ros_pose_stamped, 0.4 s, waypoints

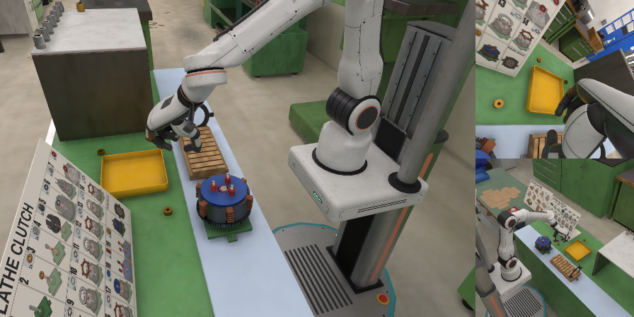R 550 -61 972, -26 -20 -94, 83 -54 -12, 19, tips 24 38 154, 24 95 157, 9 62 105, -14 57 94, -30 56 85. Base. Camera 642 704 1498, -26 -77 -59, -95 30 4
pose: {position: {x: 0.5501, y: -0.0612, z: 0.9718}, orientation: {x: 0.862, y: 0.478, z: -0.166, w: 0.025}}
gripper: {position: 0.0189}
thumb: {thumb_x: 0.0241, thumb_y: 0.0383, thumb_z: 0.1545}
index: {index_x: 0.0239, index_y: 0.0951, index_z: 0.1568}
middle: {middle_x: 0.0087, middle_y: 0.0620, middle_z: 0.1050}
ring: {ring_x: -0.0139, ring_y: 0.0568, ring_z: 0.0939}
little: {little_x: -0.0301, little_y: 0.0557, little_z: 0.0845}
base: {forward: 0.0000, left: 0.0000, turn_left: 0.000}

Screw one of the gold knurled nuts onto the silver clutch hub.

pose: {position: {x: 0.6521, y: -0.1693, z: 0.9357}, orientation: {x: 0.863, y: 0.496, z: -0.099, w: 0.002}}
gripper: {position: 0.0184}
thumb: {thumb_x: 0.0238, thumb_y: 0.0392, thumb_z: 0.1545}
index: {index_x: 0.0236, index_y: 0.0946, index_z: 0.1567}
middle: {middle_x: 0.0083, middle_y: 0.0621, middle_z: 0.1049}
ring: {ring_x: -0.0140, ring_y: 0.0571, ring_z: 0.0931}
little: {little_x: -0.0297, little_y: 0.0557, little_z: 0.0846}
base: {forward: -0.0001, left: 0.0001, turn_left: 0.000}
